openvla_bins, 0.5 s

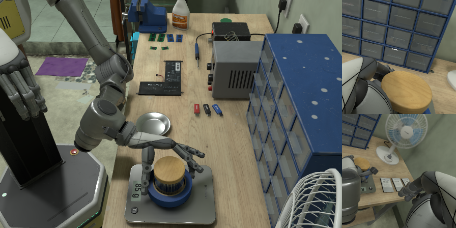R -302 -42 633, 0 73 69, 69 50 -52, 104, tips 9 -10 133, 25 112 135, 7 113 135, -11 113 131. L 2 164 751, 34 94 -1, -91 33 -25, 104, tips 8 20 129, 26 -125 130, 6 -104 138, -19 -157 105. Camera 697, 0 -73 -69

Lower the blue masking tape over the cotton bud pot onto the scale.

128 128 128 128 128 128 255 128 128 128 128 128 128 128 128 128 128 128 128 129 136 135 128 128 128 252 128 128 128 128 128 128 128 128 128 128 128 128
